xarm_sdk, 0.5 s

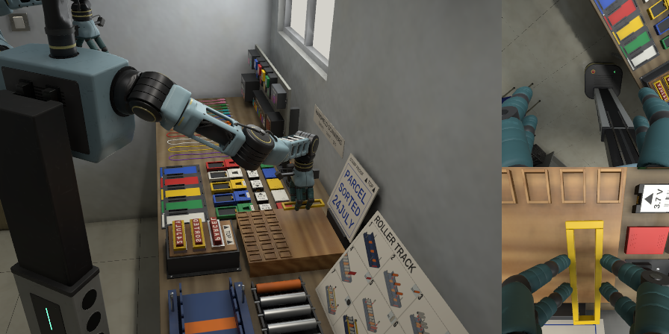R 484 -489 52, 0 0 -100, 81 58 0, 31, tips 19 -23 130, 19 24 130, -19 24 131, -19 -23 130. L 352 212 462, 0 0 -100, 0 -100 0, 112, tips 19 66 131, 19 -66 131, -19 -66 131, -19 66 131. Base. Camera -768 -871 911, 79 36 -49, 42 -91 2
right.set_servo_cartesian([483.7, -489.5, 51.6, -179.8, 0.2, 125.7])
right.set_gripper_position(235)
right.move_thumb(18.6, -23.5, 130.1)
right.move_index(18.6, 23.6, 130.5)
right.move_middle(-18.6, 24.0, 130.6)
right.move_ring(-18.6, -23.1, 130.4)
left.set_servo_cartesian([352.1, 212.1, 461.7, -180.0, 0.2, 0.1])
left.set_gripper_position(850)
left.move_thumb(18.6, 66.1, 131.0)
left.move_index(18.6, -66.1, 131.0)
left.move_middle(-18.6, -66.1, 131.0)
left.move_ring(-18.6, 66.1, 131.0)
base.move(0.0, 0.0, 0.0)

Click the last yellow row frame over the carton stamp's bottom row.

right.set_servo_cartesian([393.9, -421.2, 67.6, -180.3, -0.3, 156.6])
right.set_gripper_position(121)
right.move_thumb(18.6, -11.5, 127.1)
right.move_index(18.6, 4.1, 124.0)
right.move_middle(-18.6, 4.5, 124.1)
right.move_ring(-18.6, -4.6, 123.9)
left.set_servo_cartesian([352.0, 212.1, 461.6, -180.0, 0.1, 0.0])
